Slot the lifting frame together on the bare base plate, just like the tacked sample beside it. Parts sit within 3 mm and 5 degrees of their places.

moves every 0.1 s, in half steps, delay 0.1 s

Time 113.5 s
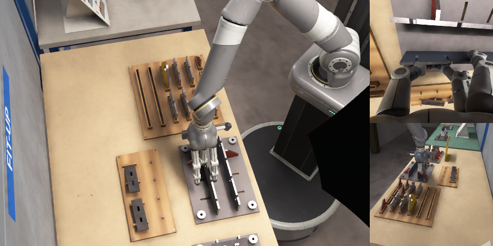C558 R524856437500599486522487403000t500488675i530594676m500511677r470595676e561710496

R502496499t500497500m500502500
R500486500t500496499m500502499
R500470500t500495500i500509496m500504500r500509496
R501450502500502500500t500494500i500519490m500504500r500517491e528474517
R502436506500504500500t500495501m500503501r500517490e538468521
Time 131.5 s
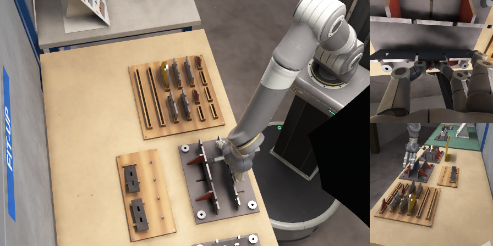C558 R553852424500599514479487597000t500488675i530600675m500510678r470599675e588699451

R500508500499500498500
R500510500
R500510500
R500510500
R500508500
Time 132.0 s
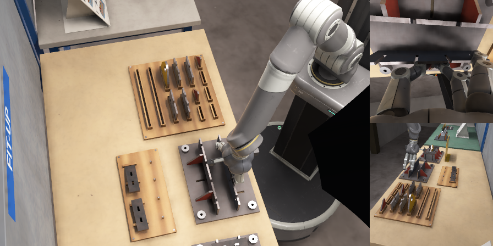C558 R554855424501599513479487597000t500488675i530600675m500510678r470599675e587700450

hold
R500502500
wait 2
Rt500512495m500480491
Rt500500501m500499500
R498500501t500498500m500501500
R498496501500500500500t500497500m500502500
R500484500t500496499m500503499
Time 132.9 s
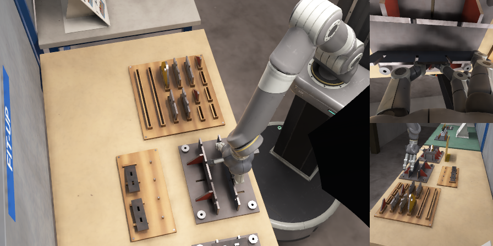C558 R554856424500599513479487597002t500487676i530600675m500512678r470599675e586701450

R500468500t500494499i500507496m500505499r500507496
R500450503t500494500i500514491m500505500r500514491
R497440510500496500500i500519487r500519487
R492448533500486500500i500517488r500517488
R487466560500478500500t500499500i500512491r500512491
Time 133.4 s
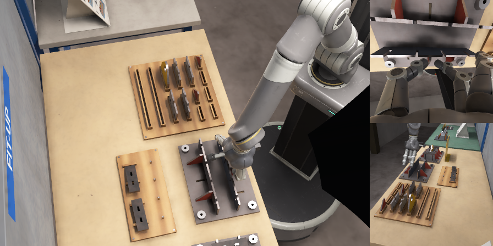C558 R553845425500599513477487597014t500480675i530612667m500518678r470611667e592695456

R482478583500470500500i500507494r500507494
R480484597502464499500
R479488603500462500500e507480560
R478490604501462502500i500503497r500504496e509482558
R476492605501462502500
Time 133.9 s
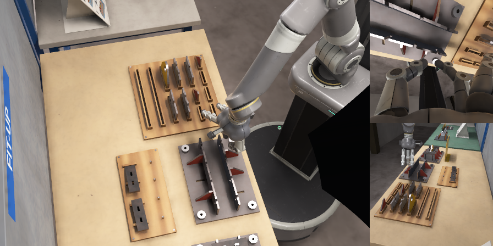C558 R548839448496599512450488586016t500479675i530622660m500518678r470621660e596688471

R478492604500462500500i500504496
R478494604500460500500
R476494605501460502500i500504496
R476496605501462502500
R477496602500462500500
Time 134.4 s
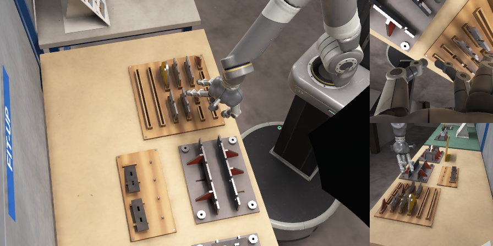C558 R542837477491599508421488561016t500479675i530622660m500518678r470622660e599685485

R477498600500462500500
R479498598501464502500
R482500596501464502500
R481500594500464500500
R477502600500464500500
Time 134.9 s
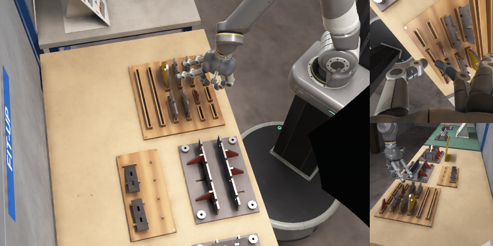C558 R536836504488599504405487529016t500479675i530622660m500518678r470622660e598685499

R477504602500462500500
R478506604500460500500e493520578
R477508602500462500500e495526581
R479514593500466500500e493528575
R483520578500470500500
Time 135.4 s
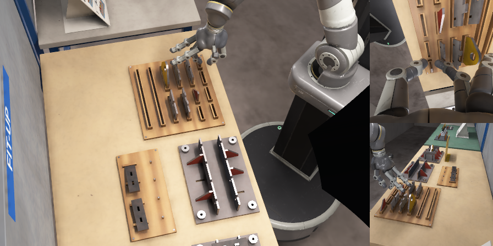C558 R530838532488599499401488493016t500479675i530622660m500518678r470622660e596690520

R488534551501480502500
R494552525501492502500
R499554508
R500540500
R502526499
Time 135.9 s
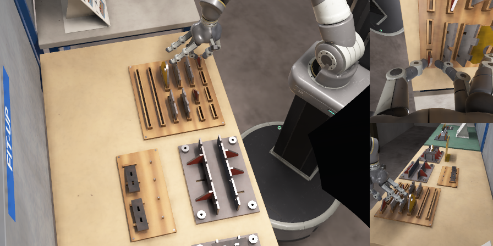C558 R527849545488599497403488477016t500479675i530622660m500518678r470622660e590699533

R500516497
hold
R500502500
R500500500500498500500
hold
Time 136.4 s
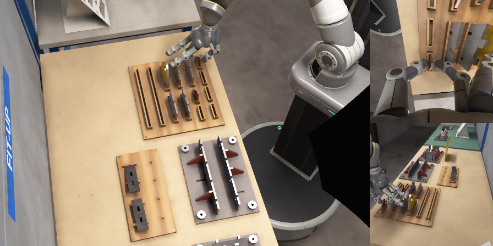C558 R527853545488599497403488478016t500479675i530622660m500518678r470622660e587701534

Ri500503497r500503497
Rt500504500m500495500
R503500500
R503502500
R500502500500502500500t500504500m500495500
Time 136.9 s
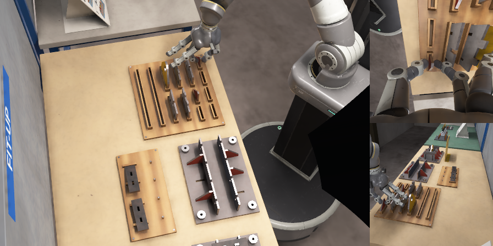C558 R527853545488599497403488477009t500482675i530621660m500514678r470621660e587701534

Rt500504500m500495500
Rt500504500m500495500
Rt500499500m500499499
Rt500509496i500502498m500485492r500502498
R502492499t500518491i500498502m500472484r500498501
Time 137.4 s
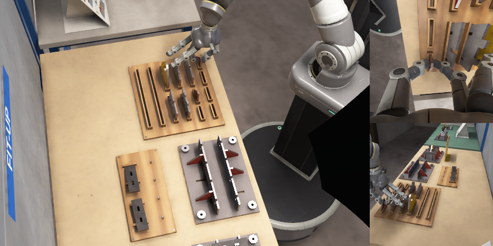C558 R527853545488599497403488478003t500484676i530621660m500511678r470621661e587701534

R502482499t500524488i500494504m500465479r500495504
R500464497500498500500i500493506r500493505
R501448492500496500500i500493505r500495504
R498442471500490500500i500492505r500497502
R500446443500480500500i500492505
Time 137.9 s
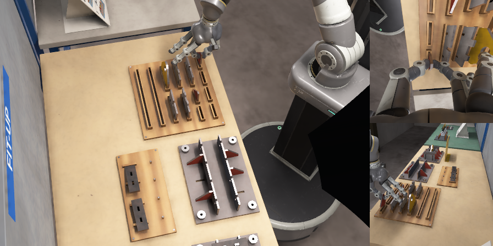C558 R527844543488599497404487475000t500486675i530612667m500509677r470608670e592697531

R497456420500472500500i500492505r500500499
R498466407500468500500i500492505r500501499
R497474400500464500500
R498478397500462500500
R498480397500464500500
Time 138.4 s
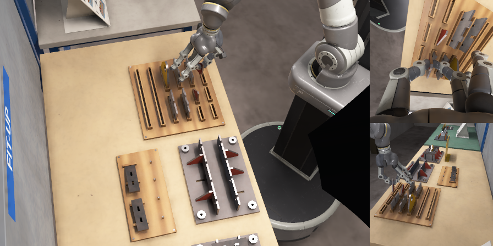C558 R526834519489599494415487448000t500486675i530601674m500509677r470603673e597690520

R500484396500464500500
R498486397500464500500e496496481
R498488397498464501500
R498490397497464500500
R497492395500462500500
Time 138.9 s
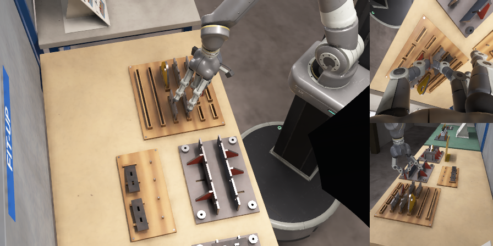C558 R526830490491599491439487422000t500486675i530600675m500509677r470603673e597688512

R497494395500462500500
R497494395498464501500
R498496397498464501500
R498500397498464501500
R498504397498464501500
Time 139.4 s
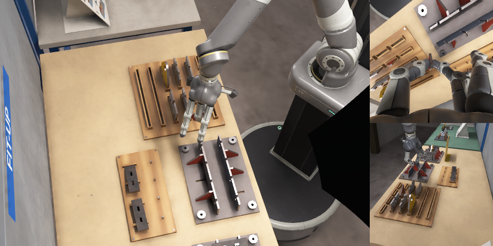C558 R525829461494599489470488405000t500486675i530600675m500509677r470603673e590690506

R497504395498462501500
R498508397498462501500
R498516397498464501500
R497526402498466501500e439542468
R499536411500468500500
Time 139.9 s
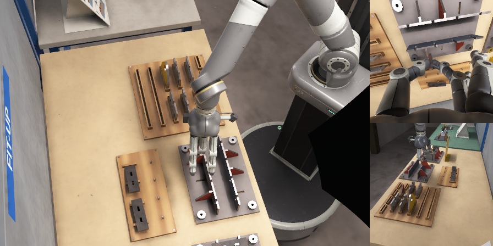C558 R524832432498599487505487401000t500486675i530600675m500509677r470603673e576697497

R500546433498476501500
R501554457498486501500m500467481
R500548480498494501500
R499536496
R501522502
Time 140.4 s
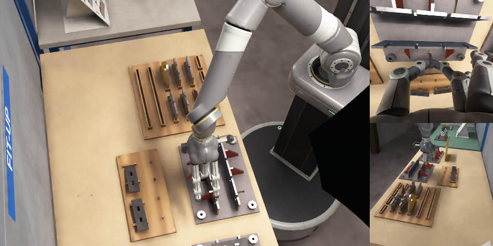C558 R524845418501599487521487403000t500486675i530600675m500509677r470603673e563708488

R501512502
R500506500
hold
hold
hold
R503502500
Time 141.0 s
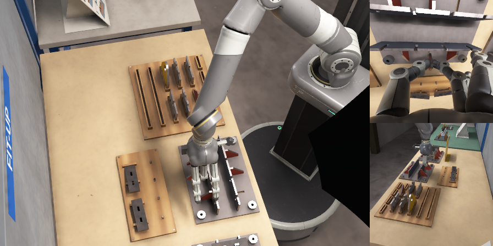C558 R524848418500599487521487403000t500486675i530600675m500509677r470603673e561710487

R506504501
R508506501503500500500
R508506501
R508506501503500500500
R507504502
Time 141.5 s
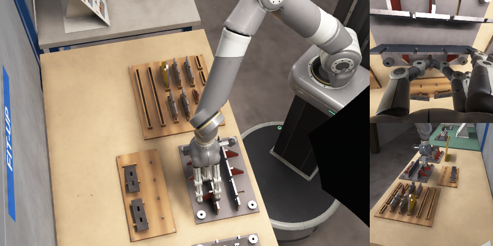C558 R526849419500599488521488403000t500486675i530600675m500509677r470603673e561710486

R507506502
R507506500503500500500
R507508500
R507508500
R504508502501500502500
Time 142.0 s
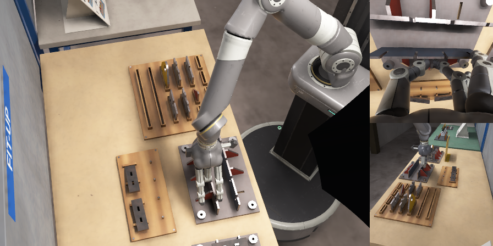C558 R528851419500599490521490403000t500486675i530600674m500509677r470603673e561710484

R501510502
R502510499
R502510499
R500508500
R500508500
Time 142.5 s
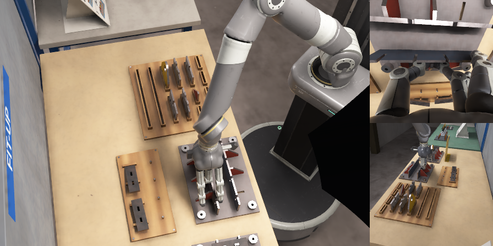C558 R528854419499600490521491403000t500486675i530600674m500509677r470603673e561711482

R500510500
R501510502
R501506502
hold
R500504500
hold
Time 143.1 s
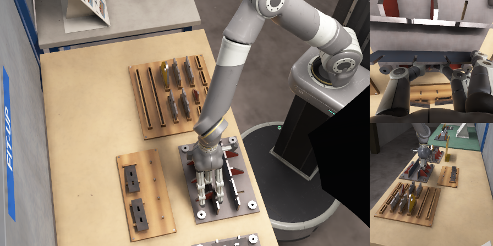C558 R528856419499600490521491403000t500487675i530600674m500509677r470603673e560712481

Rm500469483r500506496
Rt500511495m500484493r500502499
Rt500499500m500499500r500501500
R500502500t500498500m500501500
R500500500t500497500m500502500
R501490502t500496500m500503500r500499501
R501476502t500496500i500503498m500505500r500501499
